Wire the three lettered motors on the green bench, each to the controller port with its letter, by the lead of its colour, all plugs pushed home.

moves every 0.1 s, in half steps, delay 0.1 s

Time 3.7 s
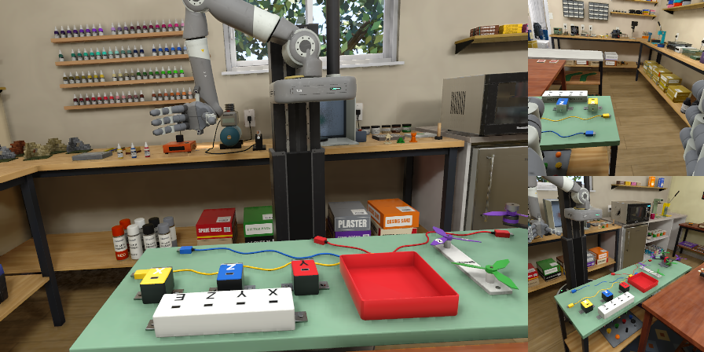C513 R440513504485507401401498515152t500408676i530590678m500590678r470590678e454412548

hold
B505500500
B518500500
B533500500
B543500500
B543500500
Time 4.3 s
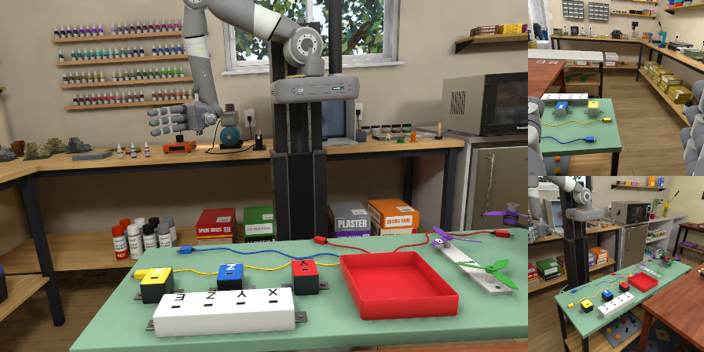C513 R441513489485507401401498515152t500408676i530590678m500590678r470590678e455412536

B534500500
B519500500
hold
hold
hold
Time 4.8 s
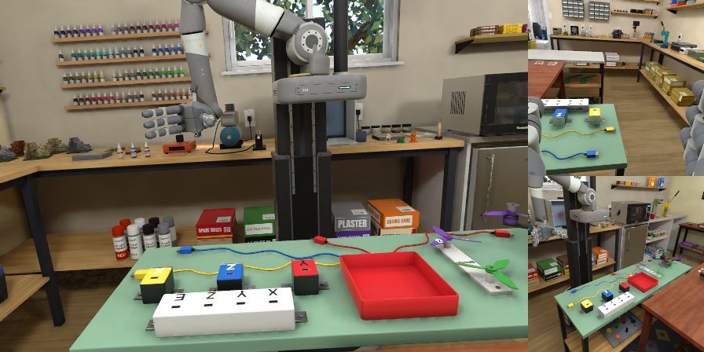C513 R442513482485507401401498515152t500408676i530590678m500590678r470590678e456412526

hold
hold
Ri500503499r500503499
Ri500513494r500513494
Ri500521490r500521490
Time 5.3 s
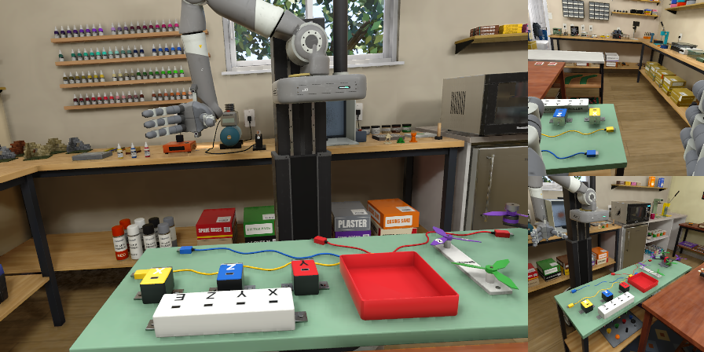C513 R442513482485507401401498515152t500408676i530597676m500590678r470597676e456412526

R500500500i500528482r500528482
Ri500521485r500521485
Ri500512490r500512490
hold
Ri500508494r500508494
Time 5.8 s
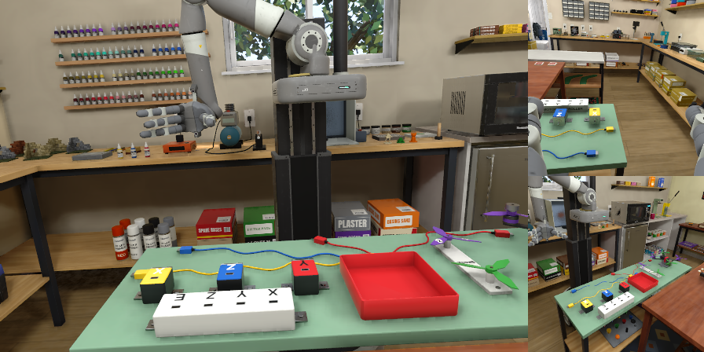C513 R442513482485507401401498515152t500407676i530618663m500590678r470618663e455412526

Rt500501500i500507494m500499500r500507494
R507492496500494502500t500509500m500491500
R518478490502486508500t500512500m500488500
R533476482505472513500t500511500m500489500
R547484473508458517500t500509499m500490499
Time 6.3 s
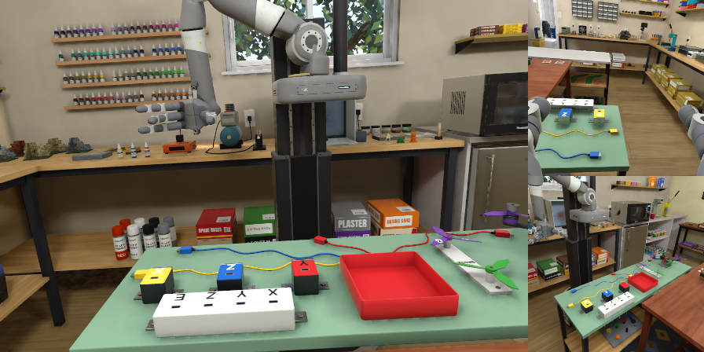C513 R446510480496509400400493503137t500418676i530624657m500579679r470624657e458408525

R554494465509448521500t500508499m500489499
R552500466509444523500t500507500m500489500
R550504468509444523500t500507500m500488500
R549508470509444523500t500507500m500487500
R546508469509444523500t500507500m500488500e522488446
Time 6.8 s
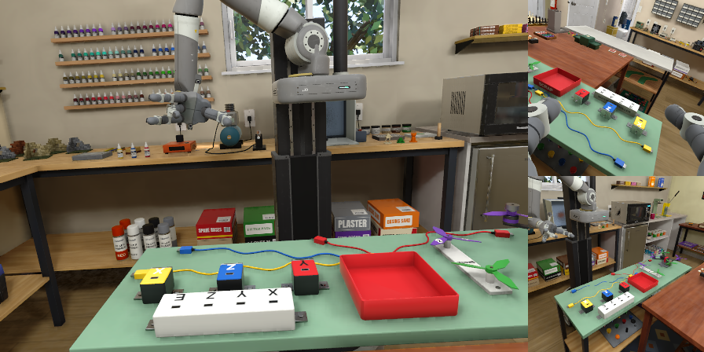C513 R463510471547523415419473448107t500429676i530624657m500560678r470624657e463403515

R544508469507444523500t500508500m500488500e527488440
R544510467507444523500t500508500m500488500
R544510469507444523500t500509500m500488500
R544510469505442523500t500510500m500488500
R542512470505442523500t500510500m500488500
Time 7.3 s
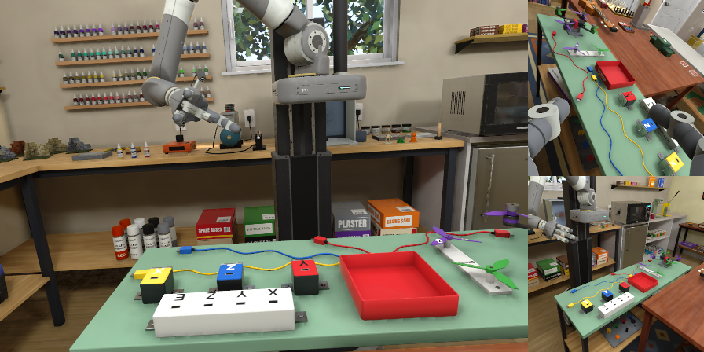C513 R475513464575540448460465415082t500439676i530624657m500545678r470624657e471400500

R542514470505444521500t500510500m500488500
R544514469505444521500t500509500m500488500
R545514471505442521500t500510500m500488500
R546516469503442520500t500511500m500495500e552496439
R546518469502442518500t500512500m500495500
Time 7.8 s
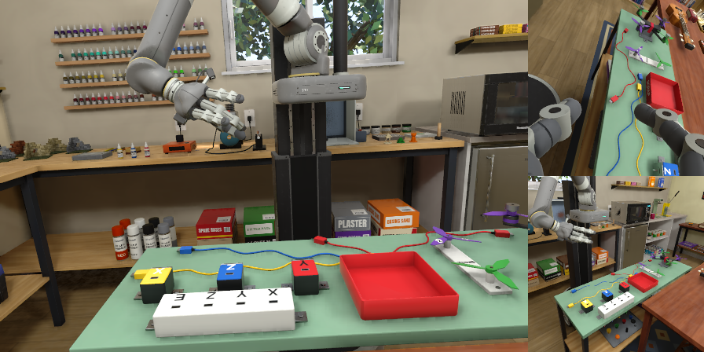C513 R487518456582557495518466408053t500452676i530624657m500528678r470624657e483398484

R547518471504442518500t500512500m500497500
R547518473502442518500t500513499
R547520473502442518500t500513499
R547522471502442518500t500504499m500494499
R549524470502440516500t500510497i500497502m500482494r500497502
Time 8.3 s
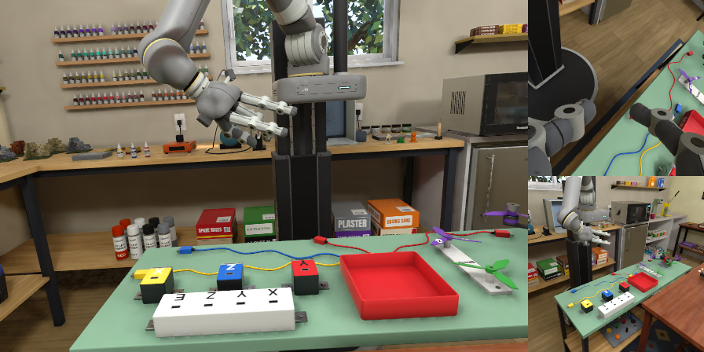C513 R500525449558570542574476437032t500468676i530624657m500523678r470624657e499399469

R549524472503440514500t500502500i500500499m500499500r500500499e574514448
R550526474504442516500t500509498i500498501m500492497r500498501
R551528474503442514500t500502501i500503498m500510503r500503498
R550530476503440514500t500501501
R550534476503440514500
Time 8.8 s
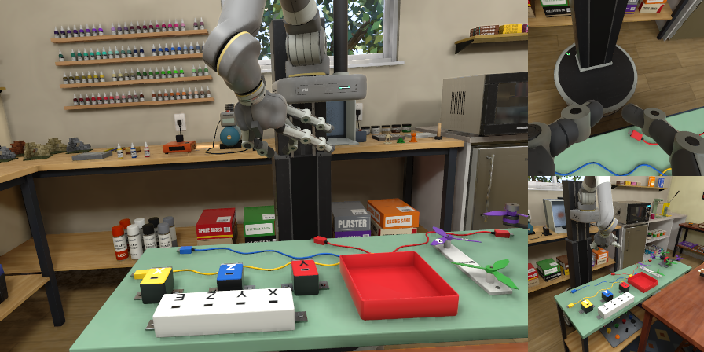C513 R512532443521573565598488483024t500474675i530625657m500521677r470625657e520404456

R552536476503442514500
R552540478505442511500
R550542476507440511500
R550548476507442513500
R551554480505444513500
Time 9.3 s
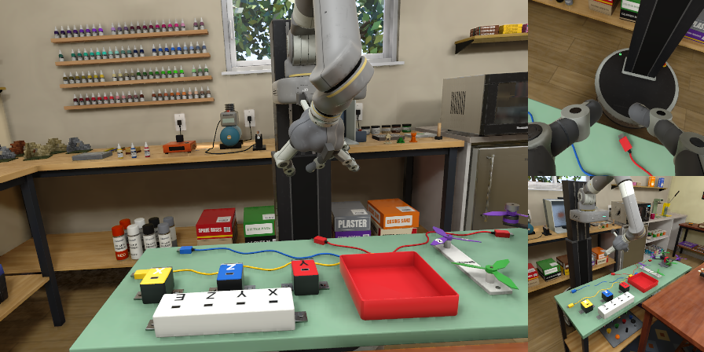C513 R526545435469568566590499543028t500473676i530625657m500524678r470625657e544415447

R549562481507446511500
R543570482507450511500
R534572486506460509500
R525568492506472507500
R513556495503484503500
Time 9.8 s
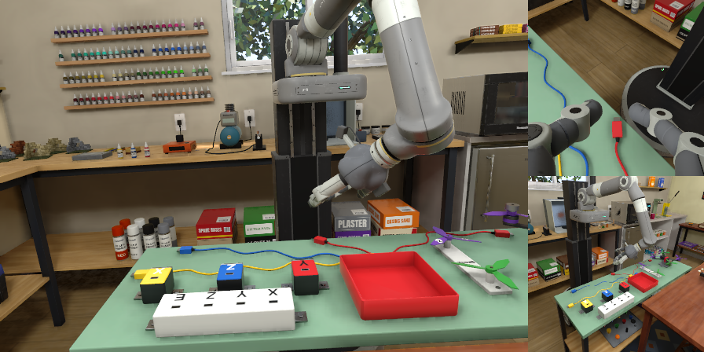C513 R535563431441560554568502573028t500473676i530625657m500524678r470625657e565435443

R506544499
R502526500
R500510500500500500500
hold
hold
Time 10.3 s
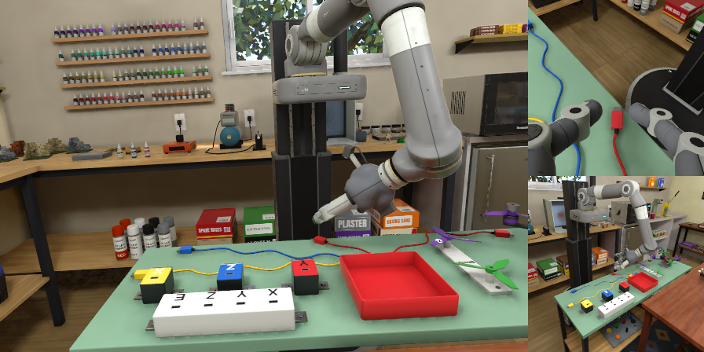C513 R536568430440560553567502574028t500473676i530625657m500524678r470625657e567441442

R499518504
R500538508
R500548508
R499546506
R499542504498498498500
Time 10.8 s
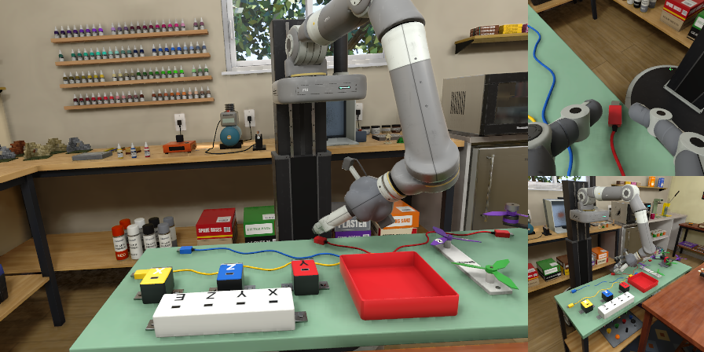C513 R536578432440560553567502574028t500473676i530625657m500524678r470625657e567449441

R498534502
R500526500
R500518500500500500500
R500508500
hold
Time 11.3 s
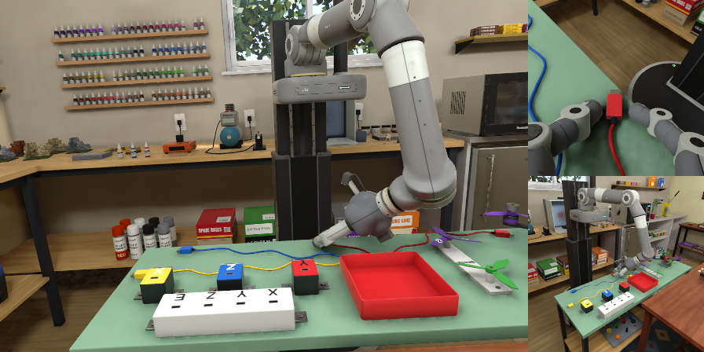C513 R536584432440560552567502574028t500473676i530625657m500524678r470625657e567454440

hold
Rt500505500m500496500
hold
Rm500495500
Rt500505500m500495500
Rt500505500m500495500
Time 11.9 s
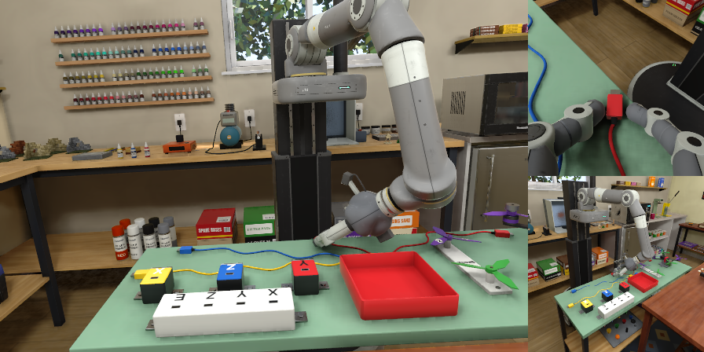C513 R535584432440560552567503574021t500476676i530625657m500520678r470625657e567454440

Rt500505500
Rt500506498i500498501m500492497r500498501
Rt500512496i500495505m500484494r500495505
Rt500513495i500493506m500482493r500493506
Ri500492506m500484494r500492506
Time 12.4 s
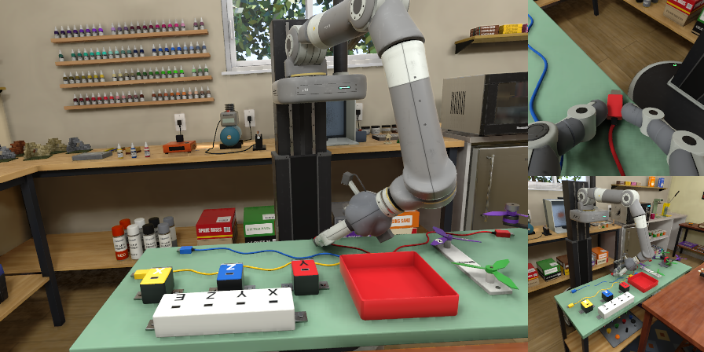C513 R535584432439560552567503575012t500479676i530620661m500515677r470620661e567454440

Ri500492506m500486495r500492506
Rt500511496i500492506m500487495r500492506
Rt500510496i500492505r500492505
Ri500492505m500488495r500492505
Ri500492505r500492505
